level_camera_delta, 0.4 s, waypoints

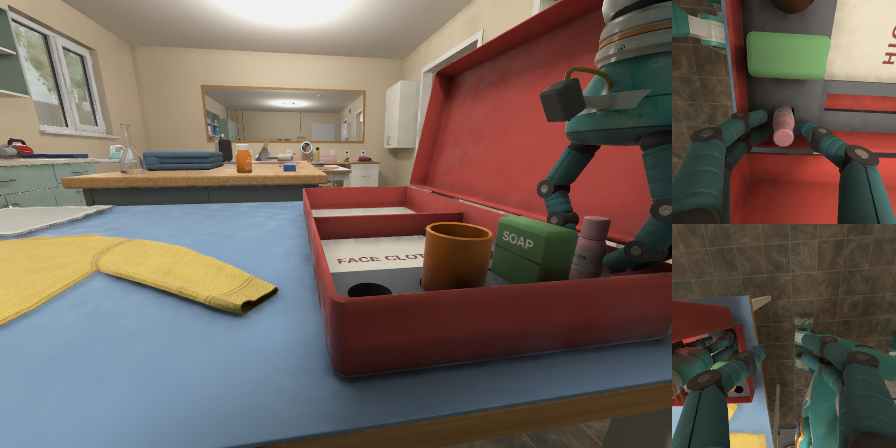R 309 -93 61, 0 100 0, 14 0 -99, 39, tips 0 -28 145, 12 27 147, -12 27 147. L 237 79 231, -1 100 0, -15 0 99, 35, tips 0 27 145, 12 -26 147, -12 -25 146. Base. Head -8 15. Camera 146, 0 26 97, 100 0 0

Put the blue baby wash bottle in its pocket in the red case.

R500500500500500500501t500500500i500500500m500500500 L500486500500500500501t500500500i500500500m500500500 B500500500
